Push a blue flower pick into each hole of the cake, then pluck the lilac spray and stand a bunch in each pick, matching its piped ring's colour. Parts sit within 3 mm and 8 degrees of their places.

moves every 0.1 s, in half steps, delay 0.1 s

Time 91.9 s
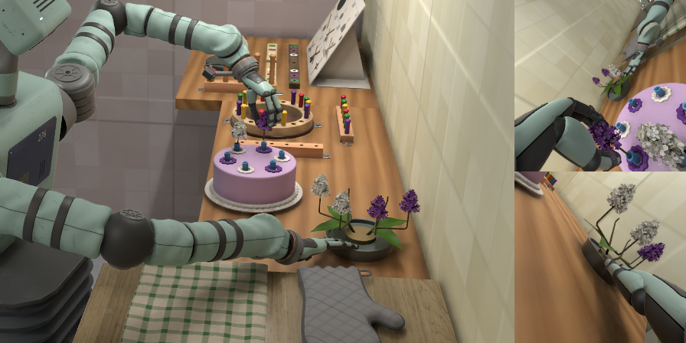C524 R541721614530594518579465550025t547587562i523620581m504629586e454669549 L513677708519597486430523567032t512486605i520440606m505442605e419629742

L497510499498500501500t501493499m500503499
Ri500499501 L498506501497500503500
Ri500498502 L500506500
Ri500499502m500496504 L499506498501500502500t501493499
Ri500498503
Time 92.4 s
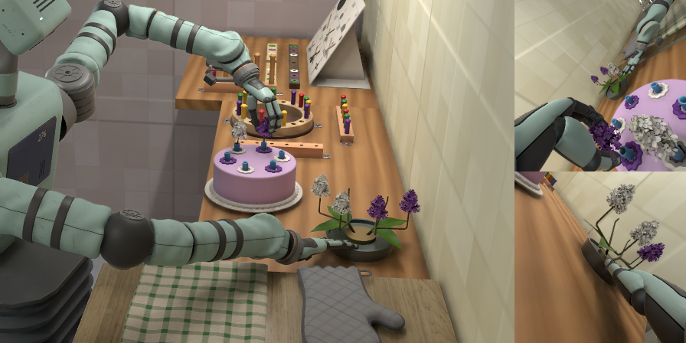C524 R541721614530593519579464550025t547587562i523622580m504628586e454669549 L513681709517597484429524567033t513486605i520440605m505441605e420629742

Ri500499501 L497498499
Ri500498502 L497498499t500494499
hold
Rm499497503 Lt500495499i500503499m500502499
Lt500498500i500501500m500501500
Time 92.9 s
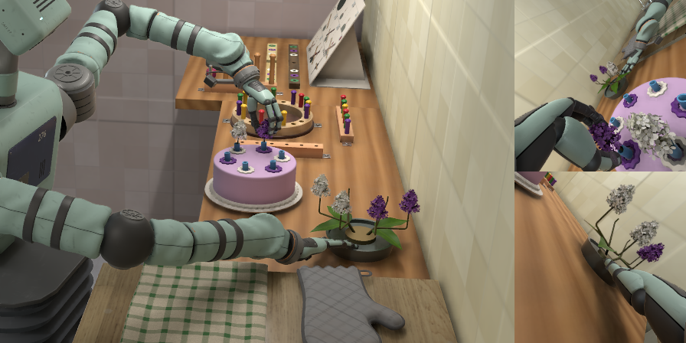C524 R541721614530593519579464550025t547587562i523621580m504628587e454669549 L513682709517597484429523567033t513487604i520440605m505441605e420629742

Ri500497502m499498503 Lt500501500i500499500m500499500
Ri500498501 Li500499500m500499500
Ri500497502 Lt500502500i500498500m500498500
Ri500498501m500498503 Lt500502500i500497500m500497500
Ri500497502m500498502 Lt500505500i500493500m500493500
Ri500498500m500497503 Lt500506500i500490500m500489500
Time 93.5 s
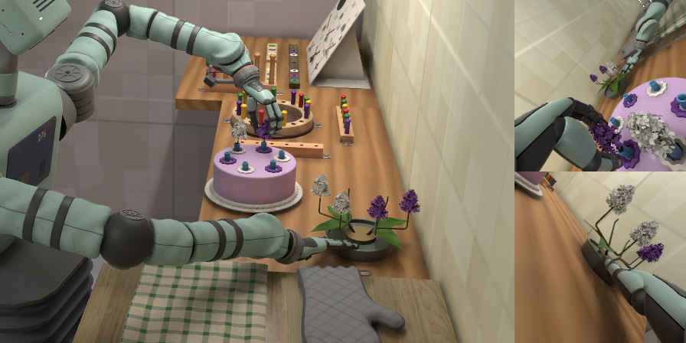C524 R541721614531593519579464550025t547587562i522621581m503629586e454669549 L513682709517597484429523567039t512489604i520437605m505438605e420629742

Ri500497501m500494506 Lt500504500m500491500
Ri500499498m500497503 Lt500501500
Ri500501498m500493507
Ri500501500m500497503
Rm500493506
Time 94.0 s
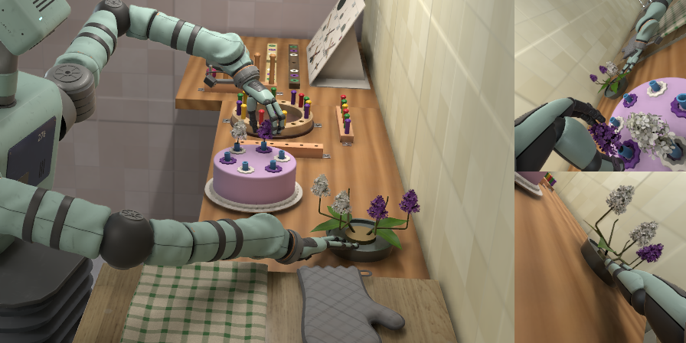C524 R541721614531593519579464550024t547587562i522619581m503629586e454669549 L513682709517597484429523567052t512493604i520428605m505428605e420629742

Ri500499502m500497502
Ri500500501m500493506
Ri500501500m500497502
Ri500501499m500493505
Rm500496501 L499492498
Rm500494503 L497474499
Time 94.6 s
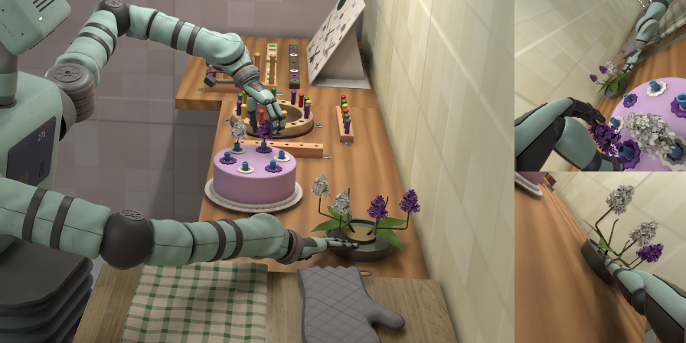C524 R541721614531593519579464550025t547587562i522620582m504629586e454669549 L513682709517597484429523567052t512493604i520428605m505428605e421629742

Rm500498501 L496452499
Rm500501498 L498428494499498498500
Rm500498502 L506416485499496498500
Ri500499502 L526424466497496499500
Rm500497504 L548440443497494499500
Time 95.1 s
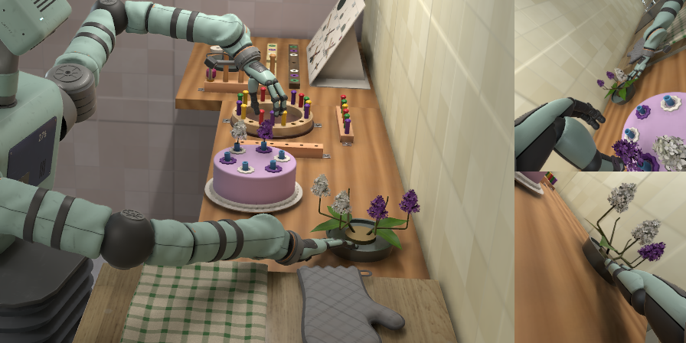C524 R541721614530594518579465550025t547587562i522621580m504628584e454669549 L514668708517597484428524566052t512493604i520428605m505428605e419628742

L560464429499494498500
Ri500499502m500498504 L566484420499494496500
Rm500501500 L568500420499494496500
Rm499500501 L566508420499496496500
Ri500497503m499498503 L566512422499494496500
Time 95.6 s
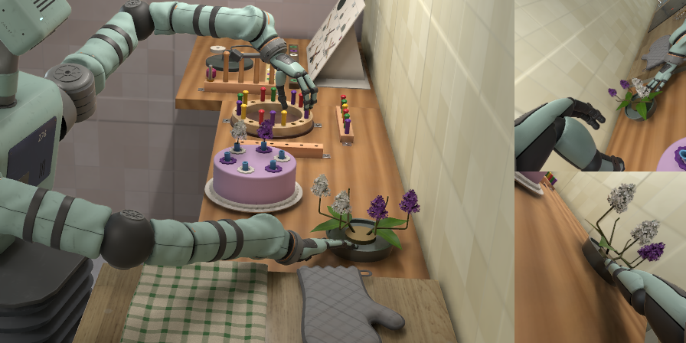C524 R541721614530594518579465550026t547587562i523623579m504629585e454669549 L531661689519597484425525561052t512493604i520428605m505428605e437629737

Rm499498503 L568512422499494496500e579508454
Ri500497504m499497504 L568512420499494496500e579504446
Ri500497503m499497504 L568512420498494494500e575504441
Ri500497503 L568514420498494494500
Ri500498502 L568514420499494496500
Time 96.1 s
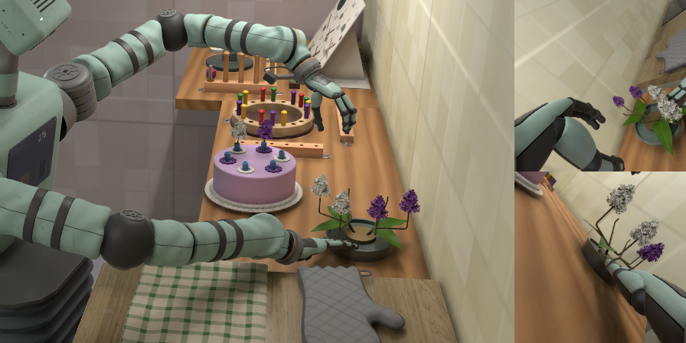C524 R541721614530593519579464550025t547587562i522621581m504629586e454669549 L548664670521596483423527558052t512493604i520428605m505428605e458631724

Ri500498501 L566514420501494496500
Rm500497504 L566514420501494496500
L568512422499494496500
Rm499496504 L566512422499494496500
Rm499494506 L562516428498494494500
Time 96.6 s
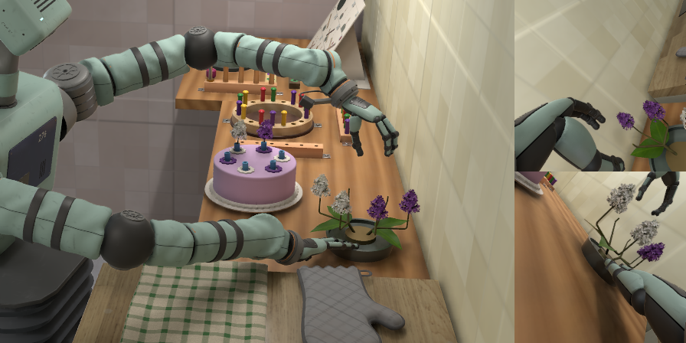C524 R541721614530593519579464550025t547587562i523619582m504631584e454669549 L569668647525595483420530553052t512493604i520428605m505428605e476635702

Ri500500501 L556518436
Ri500501500m499496504 L539526453501496496500
Ri500500501 L522530471
Ri500498502 L511516488
hold
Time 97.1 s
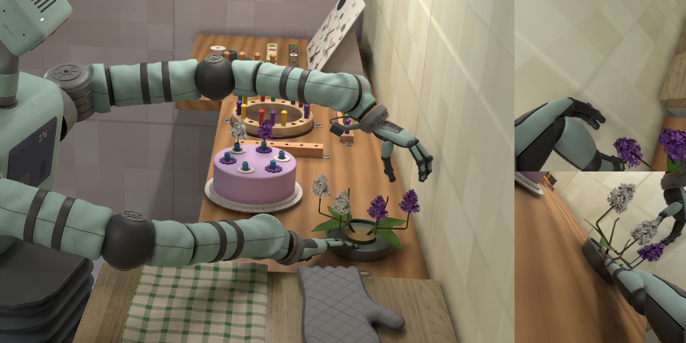C524 R541721614530593519579464550025t547587562i523621581m504629585e454669549 L582674632527595483419532550052t512493604i520428605m505428605e484643679

Rm499496504
Ri499498502
Rm499496504
Rm499496505
Rm499495505 L493498498
Ri500498502m499496505 L491498499
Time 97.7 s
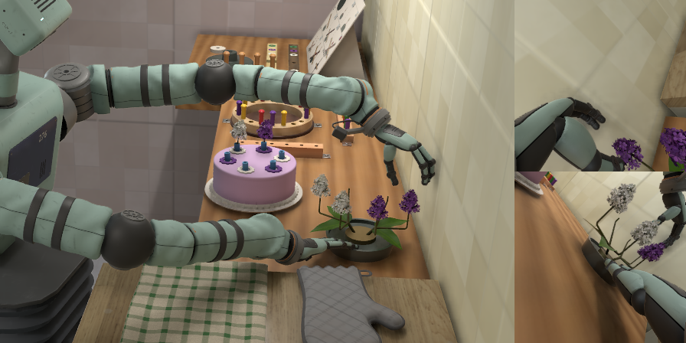C524 R541721614530594518579465550024t547587562i522619582m504629586e454669549 L583675632528595483419532549052t512493604i520428605m505428605e484644677

Rm499496504
L493496498
hold
hold
Ri500499502m499496505 L495508498t500498500i500501500m500501500
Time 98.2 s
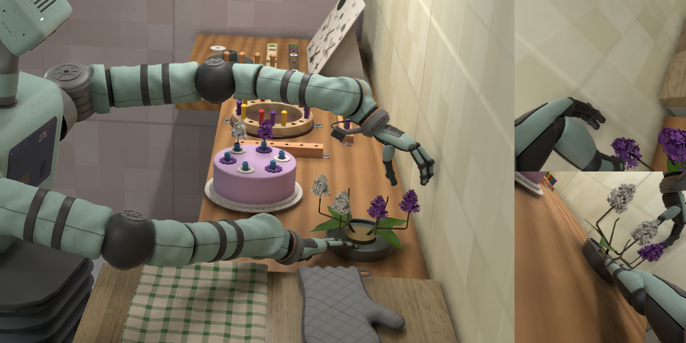C524 R541721614530594519579465550024t547587562i522619582m503628586e454669549 L582676632528595483419532549052t512493604i520428605m505428605e484644678

Rm500497504 L497520497t501494500i499503500m500503500
Ri500499502m500496505 L499528496t500497500i500502500m500502500
Ri500500501m500496504 L499532496t500497500
L499530496t500501500i500501500m500501500
L497528499
